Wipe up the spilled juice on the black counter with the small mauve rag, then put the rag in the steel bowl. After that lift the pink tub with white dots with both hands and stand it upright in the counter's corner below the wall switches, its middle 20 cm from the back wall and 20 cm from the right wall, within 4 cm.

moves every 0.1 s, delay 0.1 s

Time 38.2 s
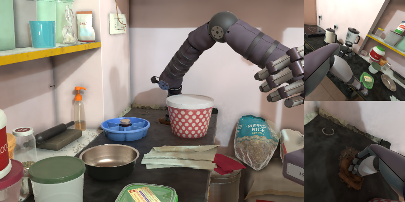C513 R521607616477597491538518591000t516560632i521538637m505536635r489539634l472545621e561503525 L553519374445554564577504563114t515524637i521391641m504391641r487390636l472389618e688468381

R518500516
R515500518
R510500520
R504500520
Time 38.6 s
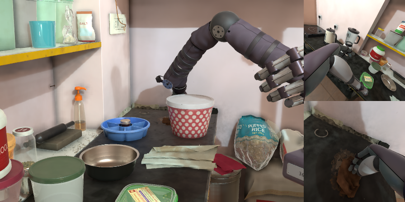C513 R526607622477597491538518591000t516560632i521538637m505536635r489539634l472545621e562504528 L553519374445554564577504563114t515524637i521391641m504391641r487390636l472389618e688468381

R497500520
R490500515
R485501511
R481501505
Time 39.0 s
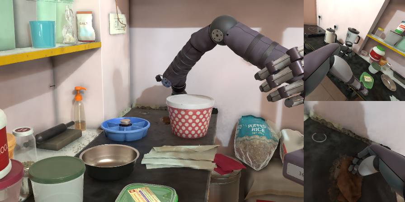C513 R524607627478597491538518591000t516560632i521538637m505536635r489539634l472545621e562507533 L553519374445554564577504563114t515524637i521391641m504391641r487390636l472389618e688468381

R478501500
R478500495
R478501490
R480501486
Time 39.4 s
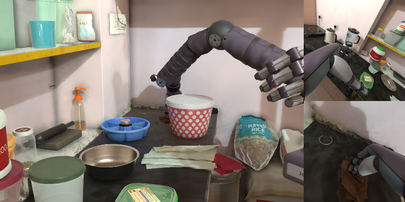C513 R517607627478597491538517591000t516560632i521538637m505536635r488540634l472545621e560511533 L553519374445554564577504563114t515524637i521391641m504391641r487390636l472389618e688468381

R482501484
R485501481
R487501479
R493501477
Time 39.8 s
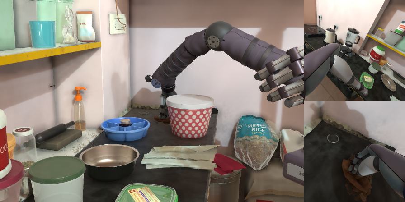C513 R512607622478597491538517591000t516560632i521538637m505536635r488540634l472545621e558511530 L553519374445554564577504563114t515524637i521391641m504391641r487390636l472389618e688468381

R499501477
R506501479
R513501483
R518501488
